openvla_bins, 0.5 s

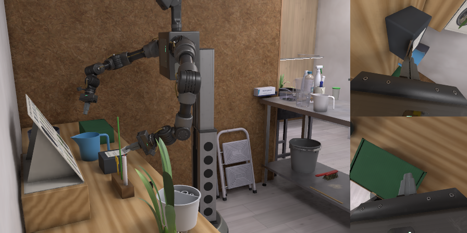R -572 -24 2155, -17 97 -17, -90 -8 43, 0. L -227 156 1647, -91 32 26, -40 -83 -38, 0. Base. Camera 624, -2 -97 -23

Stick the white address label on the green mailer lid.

128 128 128 128 128 128 0 132 84 120 128 128 128 0 128 128 128
